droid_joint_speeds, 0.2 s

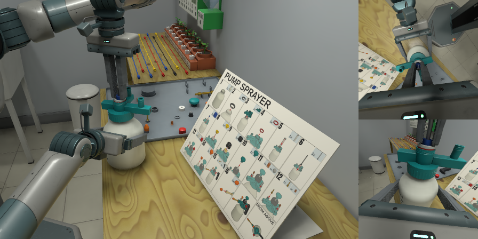R joints 56 23 -77 118 -117 38 -1, 456 188 93, 1 91 -42, 100 -1 0, 117. L joints 105 44 -85 128 107 -95 -11, 456 185 230, 0 0 -100, -100 10 0, 16. Torso joints 630. Base. Camera 836 -485 593, -25 82 -51, 96 29 0

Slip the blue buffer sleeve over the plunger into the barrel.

[0.00, 0.00, 0.00, 0.00, 0.00, 0.00, 0.00, 0.16, -0.01, 0.01, 0.00, 0.00, -0.01, 0.00, 0.00, 0.89, 0.000, 0.000, 0.000, 0.00]
